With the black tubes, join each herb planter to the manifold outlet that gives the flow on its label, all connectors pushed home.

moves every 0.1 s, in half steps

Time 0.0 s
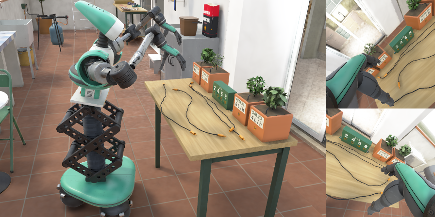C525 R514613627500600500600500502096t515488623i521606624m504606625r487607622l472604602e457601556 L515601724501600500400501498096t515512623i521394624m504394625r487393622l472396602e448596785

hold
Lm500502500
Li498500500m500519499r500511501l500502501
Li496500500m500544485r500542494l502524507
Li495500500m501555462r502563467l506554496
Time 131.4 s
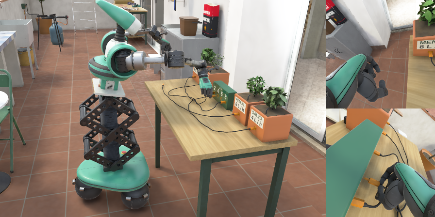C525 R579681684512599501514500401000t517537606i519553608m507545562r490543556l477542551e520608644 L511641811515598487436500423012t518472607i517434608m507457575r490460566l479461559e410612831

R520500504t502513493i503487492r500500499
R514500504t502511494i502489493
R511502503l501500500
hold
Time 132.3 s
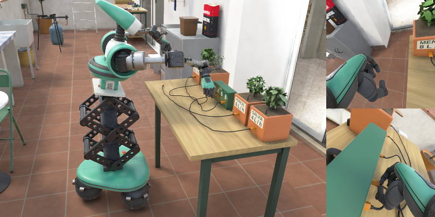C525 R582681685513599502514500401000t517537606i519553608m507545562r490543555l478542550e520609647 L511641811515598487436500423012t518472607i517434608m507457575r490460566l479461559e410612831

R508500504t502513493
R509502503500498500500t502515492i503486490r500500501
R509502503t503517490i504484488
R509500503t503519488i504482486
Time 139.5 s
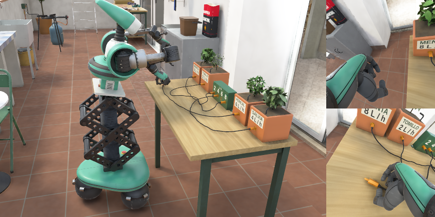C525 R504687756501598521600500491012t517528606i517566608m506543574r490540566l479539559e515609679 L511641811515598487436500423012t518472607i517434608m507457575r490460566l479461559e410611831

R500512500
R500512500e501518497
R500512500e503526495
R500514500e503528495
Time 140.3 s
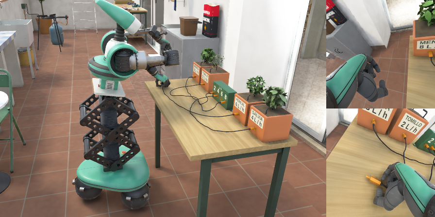C525 R504691757501598521600500492012t517528606i517566607m506543574r490540566l479539559e515615678 L511640811516598487436500423012t518472607i517434608m507457575r490460566l479461559e410611831

Rt500500501
hold
hold
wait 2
R499504498t500504500i500496500
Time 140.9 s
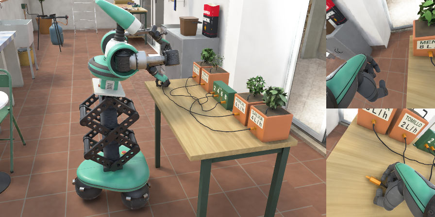C525 R504690757501598521600500492012t517528607i517566608m506543574r490540566l479539559e515614678 L511641811515598487436500423012t518472607i517434608m507457575r490460566l479461559e410611831

R499506498t500505500i500495500
hold
Ri501495500
R502506499i501495500
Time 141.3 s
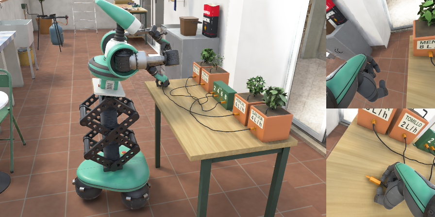C525 R503690756501598521600500492005t518532606i518561608m506543574r490540566l479539559e515614678 L511641811515598487436500423012t518472607i517434608m507457575r490460566l479461559e410611831

Rt500502500i501495500
Rt500503500i500495500
Rt500503500i500495500
Rt500503500i500496500
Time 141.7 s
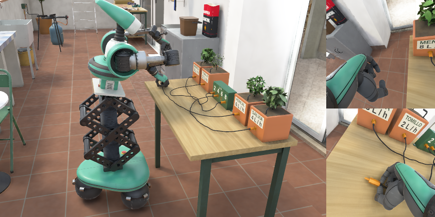C525 R504690756501598521600500492000t517535606i519555608m507543574r490540566l479539559e515614678 L511641811515598487436500423012t518472607i517434608m507457575r490460566l479461559e410611831

Rt501503498i501497498
R500502500t501511493i502489492m500500498r500500498l500501498
R500484500500504500500t503521487i505481486m500500497r500500497l501500497
R501460497500510500500i503481487m500500497l501501497
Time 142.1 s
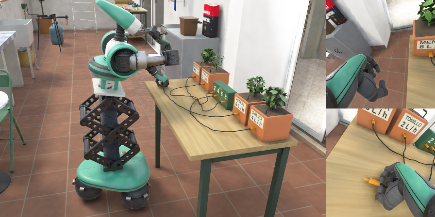C525 R504689756501598521600500491000t517537605i521553606m507543572r490540564l479539558e515614678 L511641811515598487436500423012t518472607i517434608m507457575r490460566l479461559e410611831

R512442479500520500500t502515492i501486491m500500497r500500497l501501497
R524440456500528500500t502511495i502490495m500500497r500500497
R537458433500534500500t502510495m500500497l500500498
R548482417498538501500t502513493i502488493m500500497r500500497l500500498
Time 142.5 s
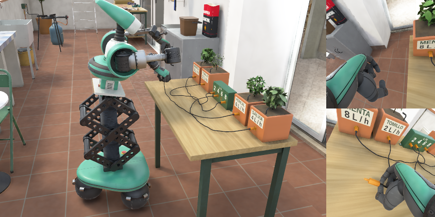C525 R508678748505598521596501473000t517537605i519553607m507543568r490540561l479540555e517609672 L511641811516598487436500423012t518472607i517434608m507457575r490460566l479461559e410611831

R554494408498538501500t502516491i503485491m500500497l500500498
R553496407498538501500t503518489i504483489m500500497r500501497l500501498e511482431
R553498407497538499500t504520488i504481487m500500497l500501498e506472435
R553498407497538499500t504522486i504480485m500501498e503478434
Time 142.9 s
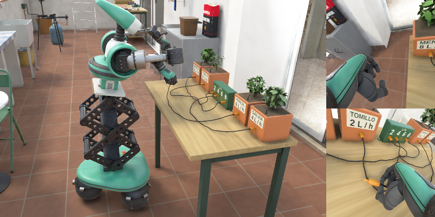C525 R520677729510598518585501447000t517537605i519553607m507543565r490541558l479541552e520606657 L511641811515598487436500423012t518472607i517434608m507457575r490460566l479461559e410611831

R553498407498540501500i505480485r499501499l500501499
R553498407498540501500t504521487i505481486m500501499l500501499e496482436
R554496408498538501500m500501499r499501499e491472440
R552496409498538501500t504522486i505480485r500501499e489482436
